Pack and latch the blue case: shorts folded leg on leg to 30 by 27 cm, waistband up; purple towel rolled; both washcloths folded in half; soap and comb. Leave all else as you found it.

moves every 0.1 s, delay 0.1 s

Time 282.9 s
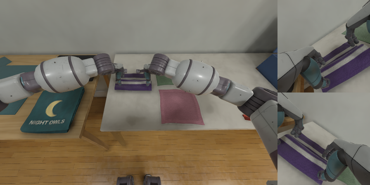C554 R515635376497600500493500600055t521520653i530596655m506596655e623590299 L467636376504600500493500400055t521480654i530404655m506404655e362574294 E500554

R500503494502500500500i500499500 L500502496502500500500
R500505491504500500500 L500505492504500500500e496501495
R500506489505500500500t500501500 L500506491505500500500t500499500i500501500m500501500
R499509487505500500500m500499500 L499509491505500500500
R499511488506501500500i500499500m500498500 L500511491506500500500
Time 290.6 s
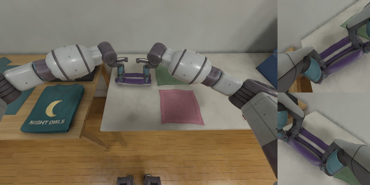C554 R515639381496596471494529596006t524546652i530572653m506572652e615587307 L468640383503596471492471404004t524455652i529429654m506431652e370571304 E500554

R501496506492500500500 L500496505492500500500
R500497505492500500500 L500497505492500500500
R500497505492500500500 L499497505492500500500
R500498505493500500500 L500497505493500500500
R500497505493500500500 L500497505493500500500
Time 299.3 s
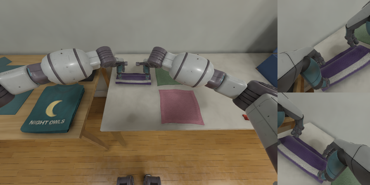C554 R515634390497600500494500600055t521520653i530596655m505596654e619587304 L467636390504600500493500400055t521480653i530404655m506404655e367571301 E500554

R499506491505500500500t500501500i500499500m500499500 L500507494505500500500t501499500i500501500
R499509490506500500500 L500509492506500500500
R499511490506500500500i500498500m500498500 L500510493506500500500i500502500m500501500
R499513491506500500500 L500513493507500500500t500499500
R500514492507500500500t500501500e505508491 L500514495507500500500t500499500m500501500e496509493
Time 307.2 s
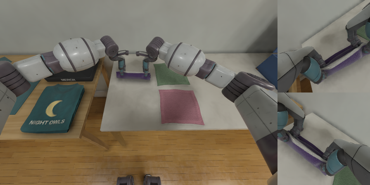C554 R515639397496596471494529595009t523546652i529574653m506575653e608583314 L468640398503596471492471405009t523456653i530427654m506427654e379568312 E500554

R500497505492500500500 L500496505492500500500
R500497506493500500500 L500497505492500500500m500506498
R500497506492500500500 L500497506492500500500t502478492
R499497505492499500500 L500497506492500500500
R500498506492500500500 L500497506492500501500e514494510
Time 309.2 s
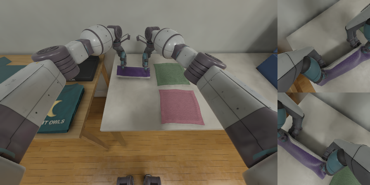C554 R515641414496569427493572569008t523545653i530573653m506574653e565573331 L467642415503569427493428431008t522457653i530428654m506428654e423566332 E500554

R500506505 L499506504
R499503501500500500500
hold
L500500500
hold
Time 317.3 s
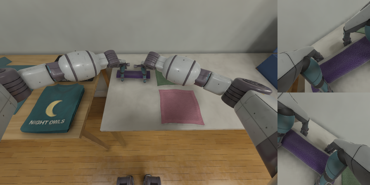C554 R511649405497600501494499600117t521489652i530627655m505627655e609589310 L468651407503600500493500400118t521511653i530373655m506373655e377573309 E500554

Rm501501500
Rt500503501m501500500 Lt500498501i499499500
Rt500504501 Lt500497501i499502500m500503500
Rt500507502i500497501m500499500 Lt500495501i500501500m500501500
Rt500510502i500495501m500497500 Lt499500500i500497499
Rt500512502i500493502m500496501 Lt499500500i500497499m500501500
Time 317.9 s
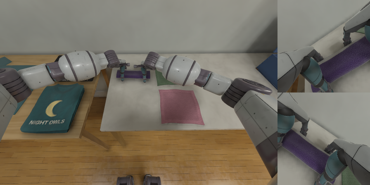C554 R511649404497600501494499600111t521494654i530625655m506626654e609589310 L468651407503600499493500400110t522507654i530379656m506374655e377573309 E500554

Rt500510502i500494502m500496501 Lt500497501m500502500
Rt500492498i500502498m500498500 Lt500490502i500502500m500504500
Ri500506498m500499500 Lt500486503i500504501m500505500
Ri500505498 Lt500503499i500494498m500499500
Lt500507499m501500500
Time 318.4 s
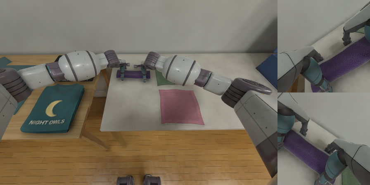C554 R511649404497600501494499600110t521494654i530624655m505626654e609589310 L468651407503600499493500400097t521498656i529383657m506379655e377573309 E500554

Rm501498501 Lt500503499i500494498m500501500
Lt500493501i500499500m500504500
Rt500501500i500499500
Rt500503500i500497500m500495500 Lt500493501i501500500m500503500
Rt500505501i500497501m500498500 Lt500493501i500503501m500504500
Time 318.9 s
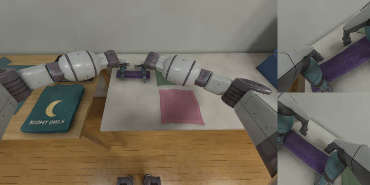C554 R512649405497600501494499600110t521493653i530623655m506626654e609589310 L468651407503600499493500400096t521497655i529380657m506381655e377573309 E500554

Rt500509501i500495501m500496500
Rt500501500i500499500m500498500 Lt500495500i500503500
Rt500500499i500498499m500495500
Rt500498499m500494500 Li500499499m500501500
Rt500502500i499500500m500498501 Lt500499500i500498499m500502500
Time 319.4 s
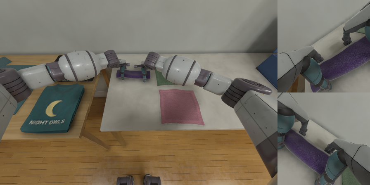C554 R511650404497600501494499600103t522497653i530619655m506624654e609589310 L468651407503600499493500400084t521491656i529389658m506384655e377573309 E500554

Rt500508501i500496501m500496501
Rt500513501i500493501m500494501 Lt500499500
Rt500515501i500491501m500493501 Li500496498
Rt500511500i500493500m500493500 Li500495498m500501500
Rt500508500i500494500m500492500 Lt500499499i500495498
Rt500506499i500494500m500492500 Li500495498
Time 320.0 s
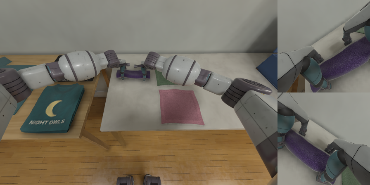C554 R511649405497600501493499600082t522512654i530610656m506619654e609588310 L468651407503600499493500400081t521490656i529391659m506386655e377573309 E500554

Rm500493500 Lt500499499i500496498m500501500
Ri500496499m500493500 Lt500498500i500497498m500502500
Rt500500499m500494500 Lt500497500i500498498m500503500
Rt500499500m500495501 Lt500497500i500500498m500503500
Rt500497500i500501500 Lt500497499i500501498m500503499
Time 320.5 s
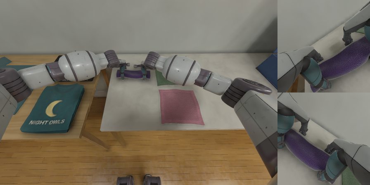C554 R511649405497600501493499600069t522518653i530603655m506611654e609588310 L468651407503600499493500400078t522488655i529390658m506388655e377573309 E500554

Rt500494500i500502500 Lt500496499i500503499m500504500
Rt500493500i500503500m500497500 Lt500495499i500504499m500505500
Rm500496500 Lt500492499i500507499m500508500
Li500507499m500508500
Rt500502500i500498500m500497500 Lt500494499i501506499m500508499
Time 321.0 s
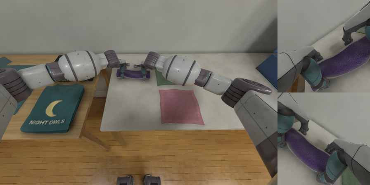C554 R511649405497600501493499600077t522511653i530606655m506609654e609588310 L468651407503600499493500400066t522481654i529395655m506395654e377573309 E500554

Rt500502500m500495500 Li501505499m500507499
Rt500505500i500497500m500498500 Lt500498500m500506500
Rt500510500i500494500m500496500 Li500502500
Rt500515499i500491500m500495500 Lm500503501
Rt500512499m500494500 Li500501500m500503500
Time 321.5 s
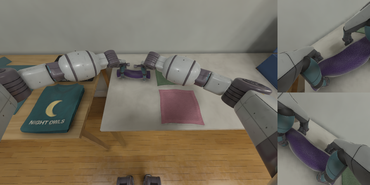C554 R511649405497600501493499600070t522515653i530603655m506607654e609588310 L468651407503600499493500400052t522476653i530402654m506405654e377573309 E500554

Rt500509499i500493499m500493500 Lt499500500i500501500
Rt500504500m500493500 Lt500503500i500499500m500499500
Rt500501500i500497500 Lt500506500i500497500m500494500
Rt500499500 Lt500508500m500492500
Rm500497500
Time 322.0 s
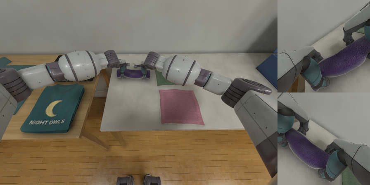C554 R511649404497600500493499600051t522526653i530594654m506600654e609588310 L468651407503600499493500400055t522479653i530402654m506405654e377573309 E500554

Li500499500
Rt499499500
Ri501500500
Ri500501500 Lt500497500i500502500m500502500
Rt500498500 Lt500495500m500501500
Rt500496500i500502500 Lt500490499i500506500m500503500
Rt500495500i500503500m500499500 Lt501485498i500509499m500504499
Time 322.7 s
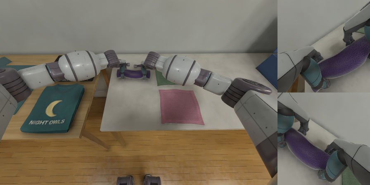C554 R511649405497600500493499600055t521521653i530595654m506599654e609588310 L468651407503600499493500400059t522480653i530402654m506401654e377573309 E500554

Rt500499500i500499500m500498500 Lt501486498i500509499m500505499
Ri500499500m500500501 Lt500489499i500508500m500506500
Rt500507500i500495500m500499500 Lt500495500m500505500
Rt501512499i500493499m500497500 Lt499500500i500502500
Rt501514499i500491499m500495500 Li500501500m500502500
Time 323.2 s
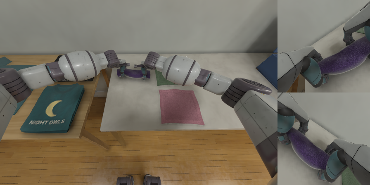C554 R511649404497600500493499600051t522524653i530593654m506599654e609588310 L468651407503600499493500400037t522467652i530412654m506408654e377573309 E500554

Rt500512499i500492499m500494500 Lt499503501i500499500
Rt500509498i500493499m500494499 Lt499505502i500499501
Rt500508498i500494499m500494499 Lt500503501m500499500
Rt500507499i500494500m500495500 Lt500497500i500503500m500501500
R501501500i500495500m500496500 Lt501492499i500506499m500502500
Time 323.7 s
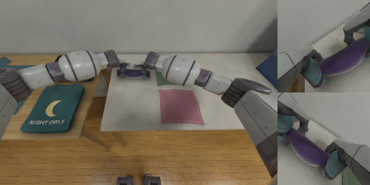C554 R511650404497600500494500600032t523536651i530585653m506592653e609588310 L468651407503600499493500400042t521472653i530411655m506408654e377573309 E500554

Rt499505499i500495499m500496500 Lt501490498i500507499m500504500
Rt499506499i500494499m500495500 Lt501488497i500508498m500505499
Lt500489497i500507498m500505499
Rt499505499i500494499
Rt499506499i499494499m500496499 Lt500494499i499505499
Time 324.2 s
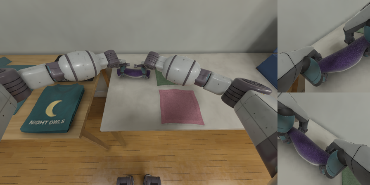C554 R512650404497600500494500600024t523540651i530582654m506587654e609588310 L468651407503600499493500400024t523460651i530418653m506414653e377573309 E500554

Lm500502500
Ri500494499 Lt500494499i500505499
Rt499506499i500493499m500497500 Li500506499m500503500
Rm500497500 Lt500494499
Rt499507499m500497500 Lt500494499m500503500
Rt499508498i500492498m500496499 Lt500493499i500506499
Li500507499m500503499
Rm500496499 Lt500493498
Rt499508498i500492498 Lt500492498i500508498m500504499
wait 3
R500498500 L500497499t500492498
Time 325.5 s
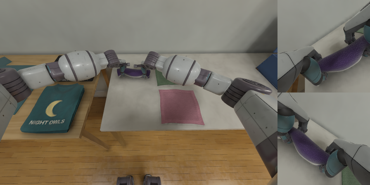C554 R512649404497600500494500600020t523541652i530580654m506583654e609588310 L468651407503600500493500400019t523459652i530420654m506418653e377573309 E500554

R500492501 L500492498
R500485502i500492498 L500484497
R500479502m500497499 L500479496
R500475500t499508498i500493499m500497500 L500475494
R501473498e505487503 L500474493e493486499
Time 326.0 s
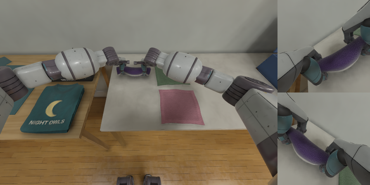C554 R512643405497600500494500600017t523542652i530578654m506581653e609587311 L468645405503600500493500400019t523458652i530420654m506418653e375571308 E500554

R501472496t499509498i500493498e507486503 L501471493e493484499
R503472495t499510497i500492497m500497499e507486502 L502471493e494485500
R503473492i500492498e508489500 L503473491e494488499
R504472491e509488500 L503473492e495488499
R503473489m501497499e509488499 L504473491e495489499
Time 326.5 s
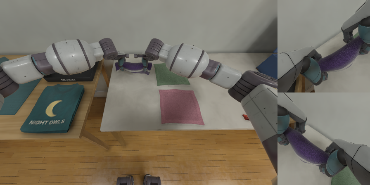C554 R513629402497600500494500600015t524542652i530577654m505580653e612581312 L469631401503600500493500400019t523458652i530420654m506418653e372565308 E500554

R503475488i499492498e509489499 L504474490e496489500
R504475489 L504475489e495489499
R505475489 L504477488e496490499
R505475488 L505476488e496490499
R505477486 L505477486e496490499
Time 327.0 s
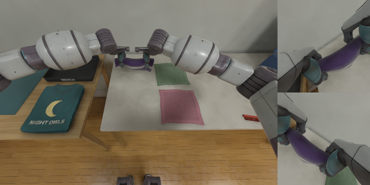C554 R514616396497600500494499600015t523542652i530577654m506579653e617575311 L471618396503600500493500400019t523458652i530420654m506418653e370559307 E500554

R506478485 L506477485e497490500
R507477485 L506476485
R507477484 L507478484
R508478483 L507479483
R508479482 L508479481
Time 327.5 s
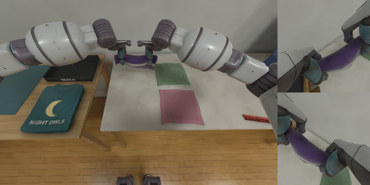C554 R518605388497600500494499600015t523542652i529577654m506579653e622570309 L474607388503600500493500400019t523458652i530420654m506418653e368554307 E500554

R508480481 L509479481
R508481482 L508481482
R508483484 L508484483e499491501
R506488487 L506488486e500491501
R505491490 L504491490
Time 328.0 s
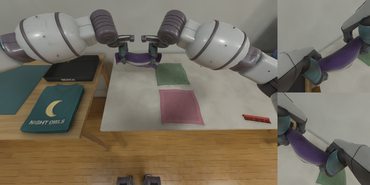C554 R522596379497600500494499600015t523542652i529577654m506579653e628566306 L478597379503600500493500400019t523458652i530420654m506418653e368551307 E500554

L502496495
hold
hold
hold
hold
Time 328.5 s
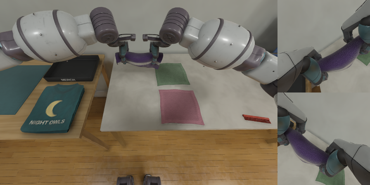C554 R522594377497600500494500600015t523542652i529576654m506579653e629565305 L479596378503600499493500400019t523458652i530420654m506418653e368549308 E500554

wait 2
B500499500
R500500500 L500500500 B500498500
B500497500
B500496500
B500494500
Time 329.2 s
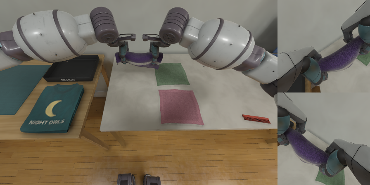C554 R522594377497600500494500600015t523542652i529576654m506579653e629565305 L479596378503600499493500400019t523458652i530420654m506418653e368549308 E500554

B500493500
B500492500
B500491500
B500490500
B500489500
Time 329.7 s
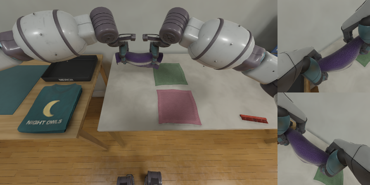C554 R522594377497600500494500600015t523542652i529576654m506579653e629565305 L479596378503600499493500400019t523458652i530420654m506418653e368549308 E500554

B500488500
B501487500
B501486500
B500485500
B500483500
